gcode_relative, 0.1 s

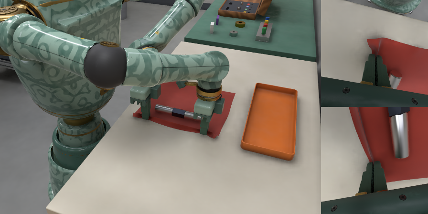R 537 -37 13, 0 -1 -100, -10 99 -1, 2. L 348 -53 13, 0 0 -100, -10 99 0, 2. Base. Camera 739 -704 591, -37 72 -59, 89 46 0

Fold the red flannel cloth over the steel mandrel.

T1 G91 G1 X-0.2 Y4.2 Z8.4 A0.0 B0.0 C0.0 S0.3
T2 G91 G1 X-0.7 Y4.3 Z8.0 A0.0 B0.0 C0.0 S0.4
